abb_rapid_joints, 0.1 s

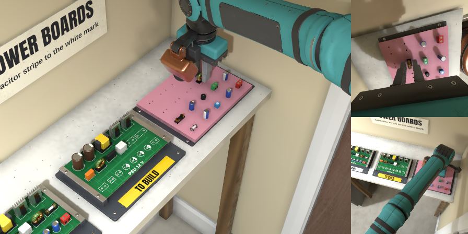R joints 11 16 92 -5 69 -108, 798 -165 23, 1 -8 -100, -99 -14 0, 18. Camera 173 539 873, 48 -48 -73, -68 -73 3
MoveAbsJ [11.3,16.5,92.5,-4.6,69.2,-107.7], vmax, fine, tool0;
g_MoveTo 17.8;

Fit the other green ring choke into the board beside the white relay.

MoveAbsJ [11.3,16.6,92.8,-4.6,68.8,-107.6], vmax, fine, tool0;
